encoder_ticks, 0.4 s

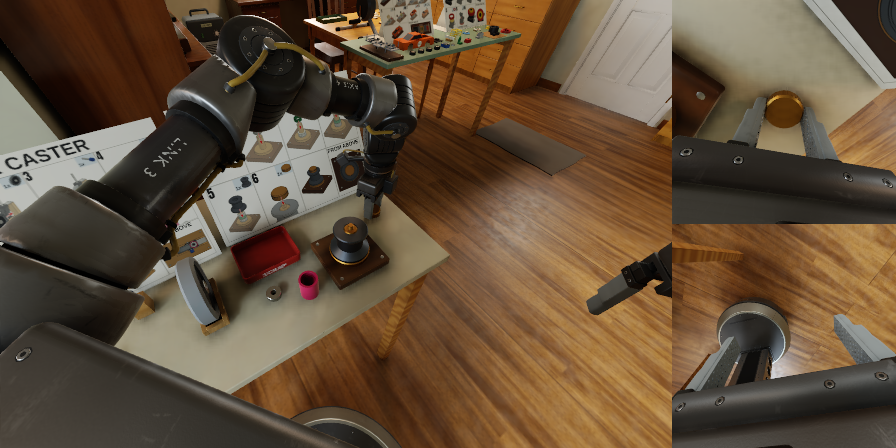R joints 128 52 -107 134 -84 25 170, 392 -324 939, 0 0 -100, 0 -100 0, 110. L joints 105 0 -127 65 -62 28 54, 626 87 796, 0 0 -100, 97 -24 0, 41. Torso joints 592. Base. Head 18 48. Camera 125 24 1286, 64 21 -74, 31 -95 0
3499,2636,830,3567,1095,2337,3980,110,3239,2043,606,2786,1347,2370,2659,41,592,0,0,2048,2252,2594

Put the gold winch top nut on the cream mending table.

3499,2636,830,3568,1095,2337,3980,110,3238,2043,606,2786,1347,2370,2659,90,592,0,0,2048,2252,2594
